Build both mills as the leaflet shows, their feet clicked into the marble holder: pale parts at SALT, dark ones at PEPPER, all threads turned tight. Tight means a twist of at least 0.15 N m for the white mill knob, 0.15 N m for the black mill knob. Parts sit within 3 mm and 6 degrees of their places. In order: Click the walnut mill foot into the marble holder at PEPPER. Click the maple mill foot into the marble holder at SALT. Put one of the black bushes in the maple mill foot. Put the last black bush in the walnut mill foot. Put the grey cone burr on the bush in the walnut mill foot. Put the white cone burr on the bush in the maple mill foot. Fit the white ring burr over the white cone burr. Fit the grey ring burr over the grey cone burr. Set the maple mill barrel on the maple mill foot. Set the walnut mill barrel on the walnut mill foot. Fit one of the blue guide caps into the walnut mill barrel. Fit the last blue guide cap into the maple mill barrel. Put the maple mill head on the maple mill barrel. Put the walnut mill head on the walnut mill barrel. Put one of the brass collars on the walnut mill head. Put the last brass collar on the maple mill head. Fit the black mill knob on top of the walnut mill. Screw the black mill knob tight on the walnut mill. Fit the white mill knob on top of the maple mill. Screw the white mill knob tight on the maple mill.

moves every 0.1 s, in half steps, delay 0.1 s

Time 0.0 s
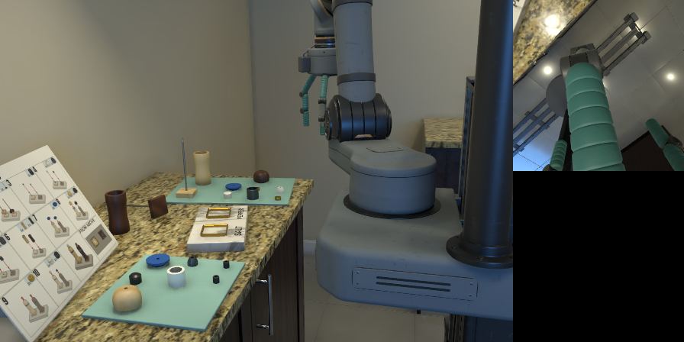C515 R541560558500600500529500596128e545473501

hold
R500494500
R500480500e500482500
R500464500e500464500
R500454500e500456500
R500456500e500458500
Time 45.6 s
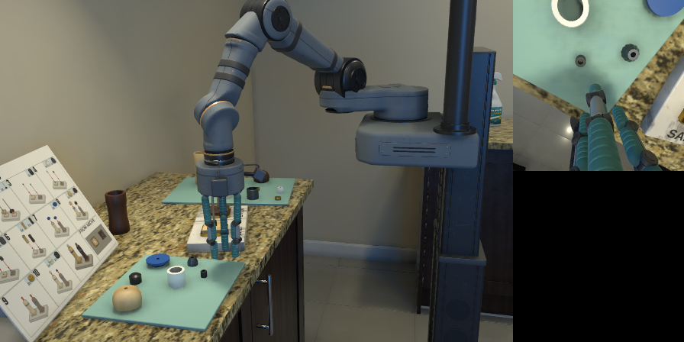C515 R478614503500600500410500544035e505494528

R475492476500462500500
R472492475500462500500
R473492477500462500500
R478494481500464500500
R483500485498468501500
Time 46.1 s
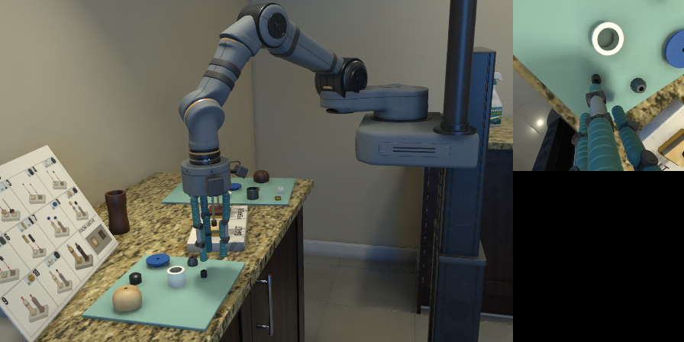C515 R471612497501600500401501512036e503498525

R488512489498482501500
R490518492500494500500
R494514494
hold
hold
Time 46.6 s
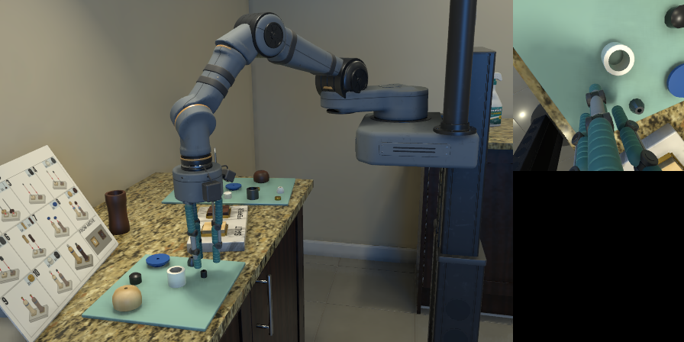C515 R468614494501600500400501496036e501502523

hold
hold
R496520498
R495536496
R495536496
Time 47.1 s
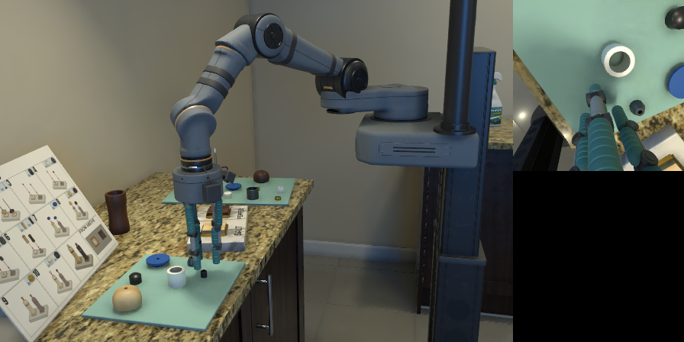C515 R468616494501600500400501497036e501503523

R496524498498500501471
R500512500
R501504502
hold
hold
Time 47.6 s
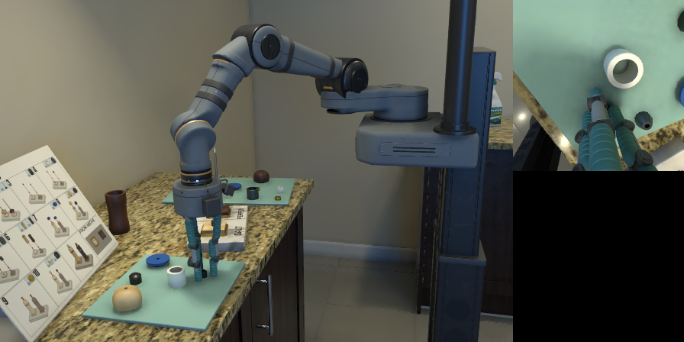C515 R468622493501600500400501496022e499508522

hold
hold
hold
hold
R497470507
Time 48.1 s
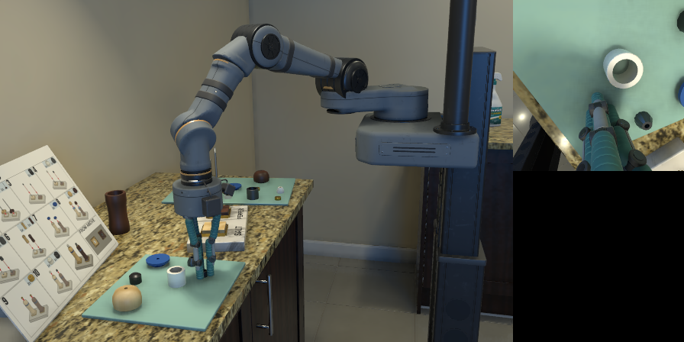C515 R467622493501600500400501496012e499507522

R495440518
R489428542500504500500
R484432567502506499500
R478436581502506499500
R474440583502506499500
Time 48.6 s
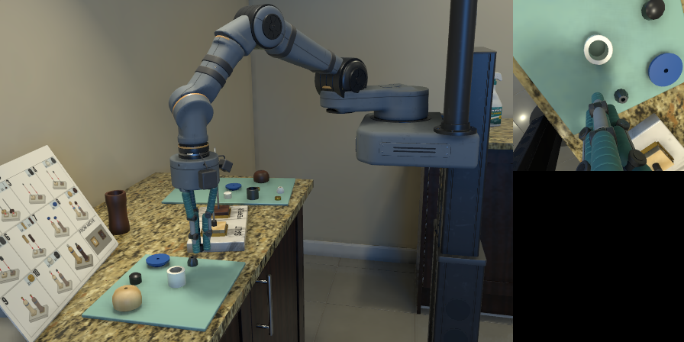C515 R465608502500600499400500499012e501496530

R476440582502508499500
R477438583502508499500
R477438583502506499500
R477440583501506497500
R482442583502508499500
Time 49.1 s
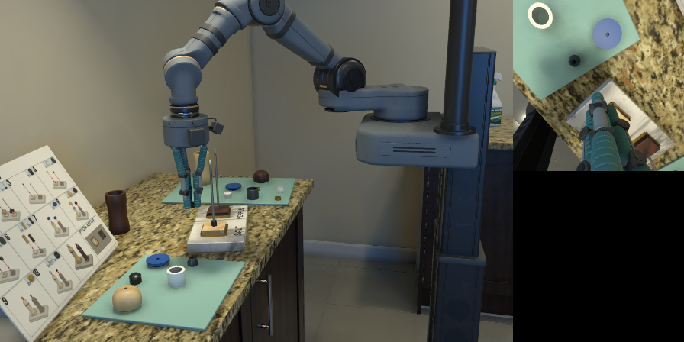C515 R458591524500600500400500505012e502485548

R484442583502508499500
R497442585502506499500
R506444588500504500500
R518448588500504500500
R530452588
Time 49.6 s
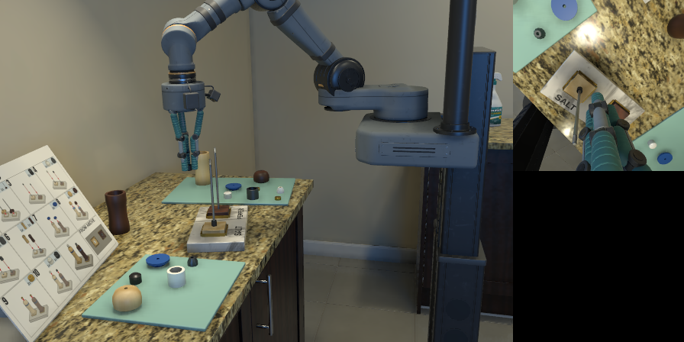C515 R456575547500600499401500511012e507476564

R539456587502502499500
R543458582501502497500
R541462576501504497500
R536472567
R523494544
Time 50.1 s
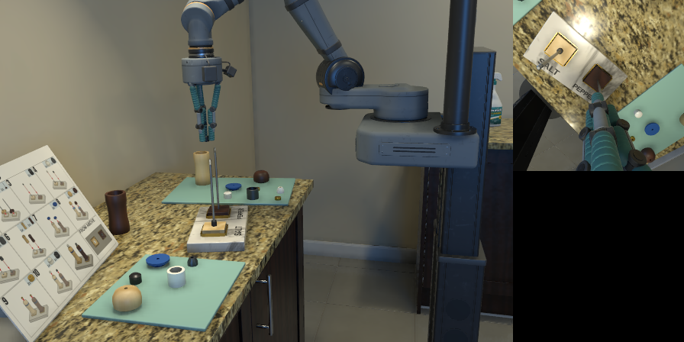C515 R466563570499600499401500513012e520467579

R510512520
R500514504
R499506498502500499500
hold
hold
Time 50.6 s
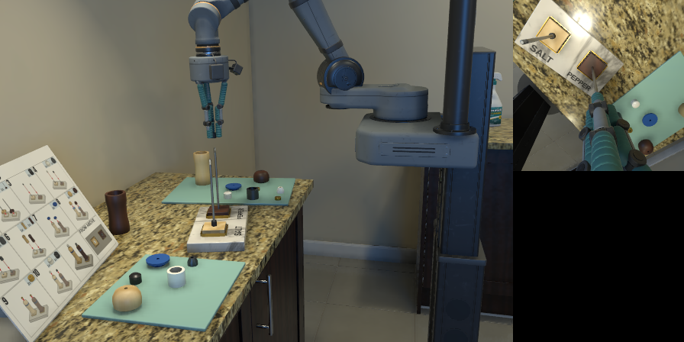C515 R469563576501600500401501514012e522466582

R500520500
R499540498
R499544498
R500540500
R500552500
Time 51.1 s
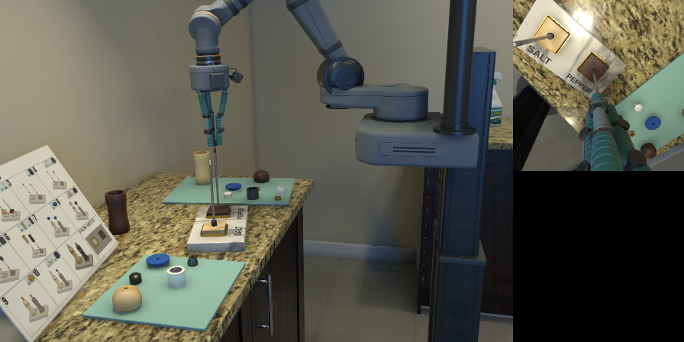C515 R469570576501600500401501514012e519467582

R500572500
R500592500
R500604500
R500602500
R500590500
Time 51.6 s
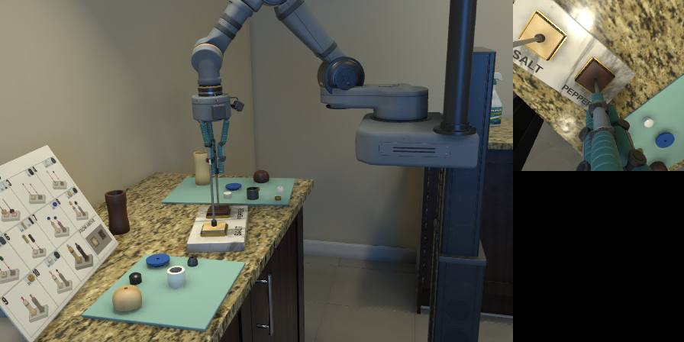C515 R469591576501600500401501514012e509475581

R500566500
R501540502
R501518502
R500504500
hold
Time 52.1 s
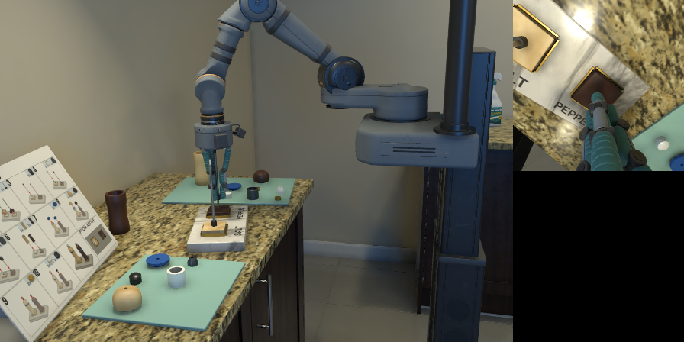C515 R469607576501600500401501514012e500483580

hold
R500500500500500500512
hold
hold
hold
hold
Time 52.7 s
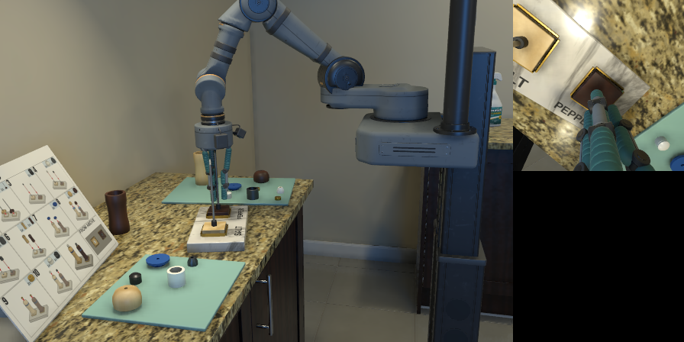C515 R469607576500600500401500514024e500483580

hold
R500494500500500500508
R500468500
R500436500
R500412500
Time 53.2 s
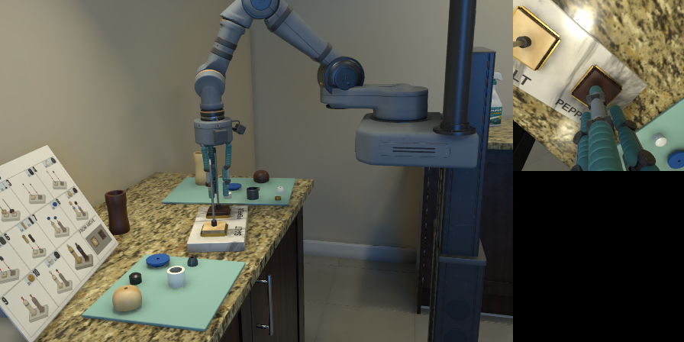C515 R469602576500600500401500514033e502481580

R500400500
R500396500
R499396498502500499512
R498396494
R498404482
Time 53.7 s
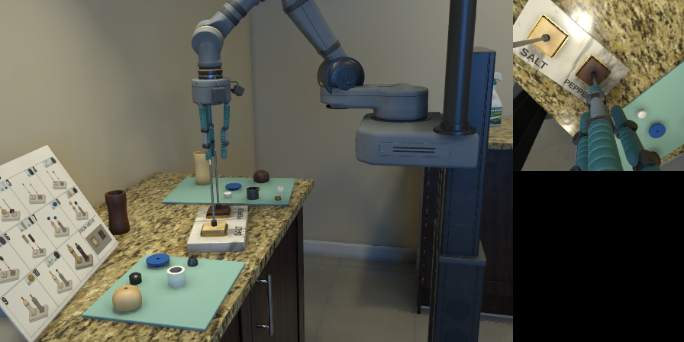C515 R469575575499600500401499514035e517469582

R493434448
R489470415
R485494394
R482504390
R486516395
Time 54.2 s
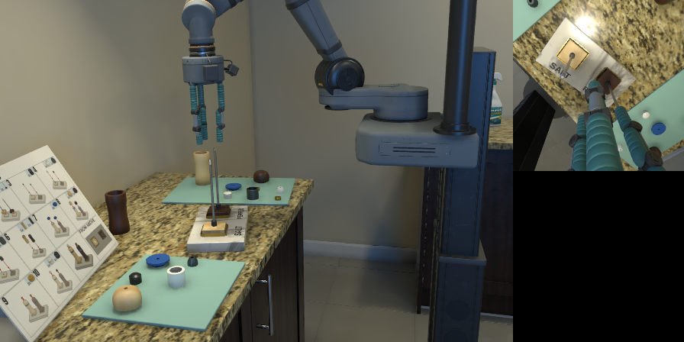C515 R466563556500600501401500514045e520467573

R487530404
R486550411
R488566418
R490578428
R491584437
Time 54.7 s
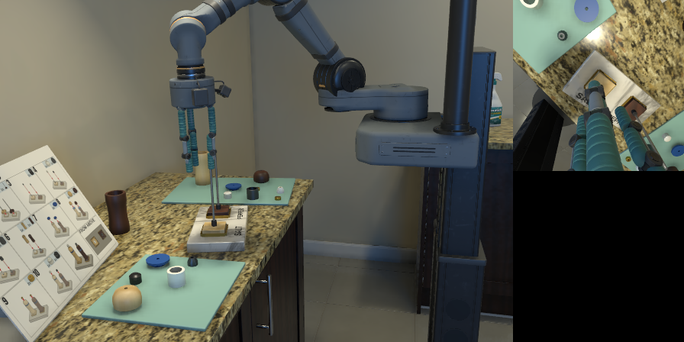C515 R463575532501600501401501514044e511474556

R490586443497500502500
R490588443
R490588443
R490588443
R491582449
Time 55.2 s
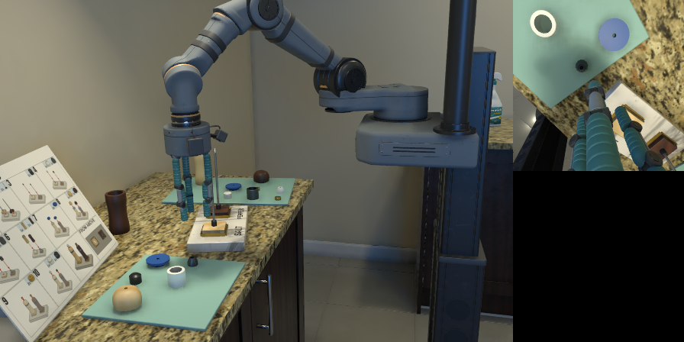C515 R461599516501600501401501514045e501488542

R492574458
R494554475
R495536492
R497516499
hold
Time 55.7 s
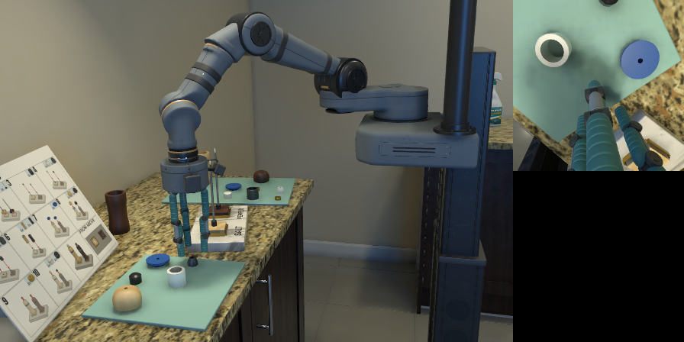C515 R459614508501600501401501514044e496501533

hold
hold
R500522500
R500542500
R500542500
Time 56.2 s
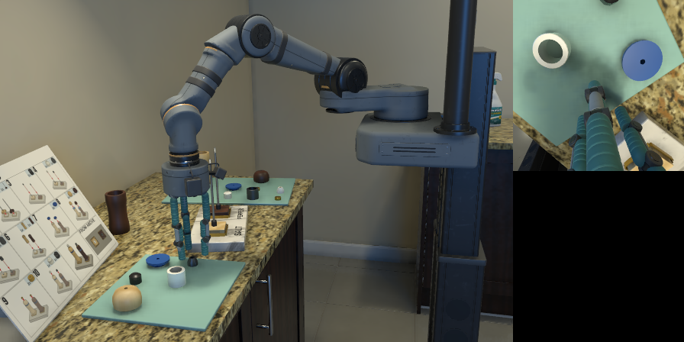C515 R460617508500600500401500514044e496502533

R497526499500500500468
R500514500
hold
hold
hold
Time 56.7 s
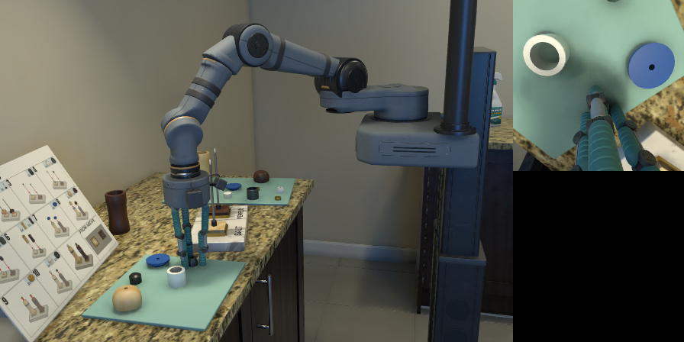C515 R459622508500600500401500514027e494507532

hold
hold
hold
R497472507
R495440515
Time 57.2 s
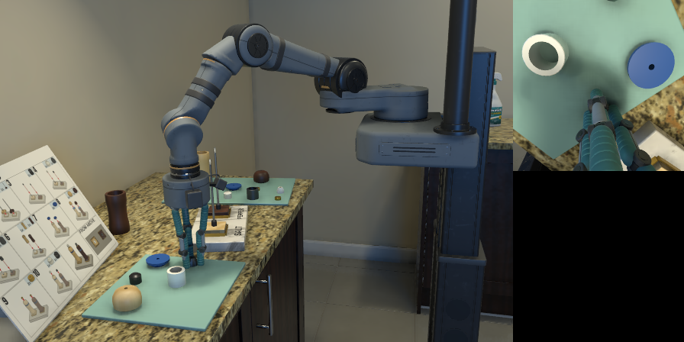C515 R460622508501600500401501514022e494507532

R490424540
R486426563
R483430577
R481432578
R481434578
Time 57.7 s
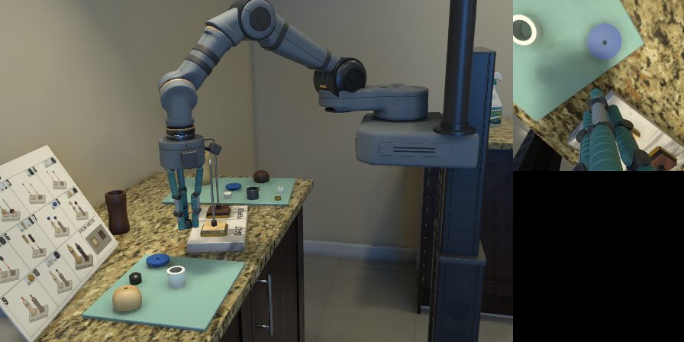C515 R456602522500600499401500514022e497493543

R483434577
R487432580
R495432581
R507436581
R517438579
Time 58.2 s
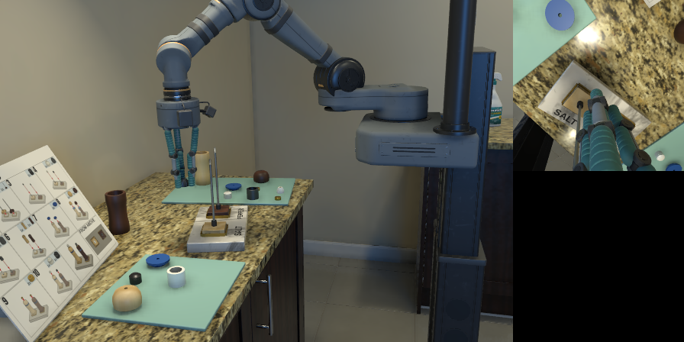C515 R453584544500600499401500514022e501482559

R530438578
R539440577
R543442575
R546444573
R545450566
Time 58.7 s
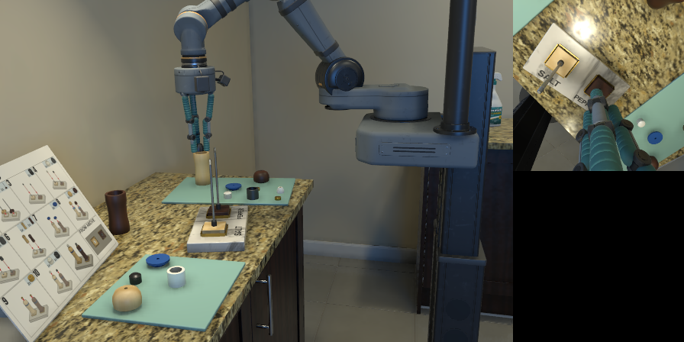C515 R462567565499600499401499514022e513470574

R539460558
R525486539
R512510519
hold
R500506500
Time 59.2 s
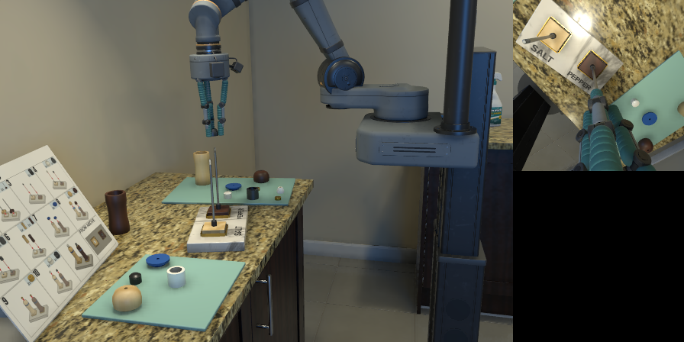C515 R469563576500600500401501514022e523465582

R500500500
hold
R500502500
R500522500
R500542500501500502500
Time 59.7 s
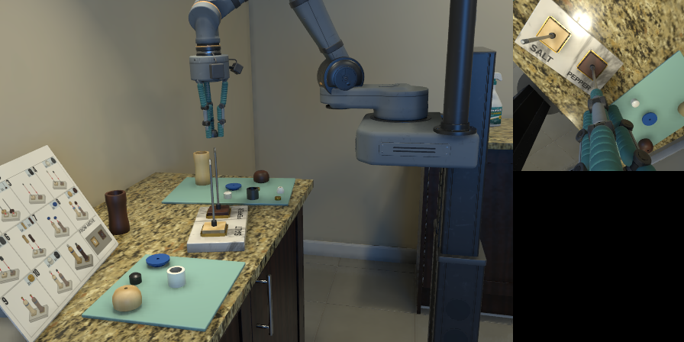C515 R469563576500600500401500514022e522466582

R500544500
R502538499
R501550502
R500570500500500500500
R500590500
